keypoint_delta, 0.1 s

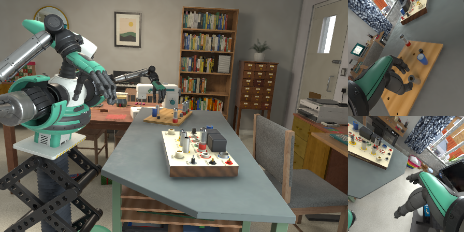R -230 145 754, 1 100 0, 99 -1 -15, 96, tips 15 -12 123, 21 106 124, 4 106 125, -13 107 122, -28 104 102. L -95 329 1729, 0 100 -1, -66 1 75, 33, tips 15 -23 124, 23 -71 125, 6 -71 126, -10 -40 66, -21 -39 60. Base. Camera 433, 1 24 97, 100 -5 0

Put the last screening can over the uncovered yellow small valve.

R500500499 L499506500497500505502501498t500500500i500500500m500500499l500500500 B500500500
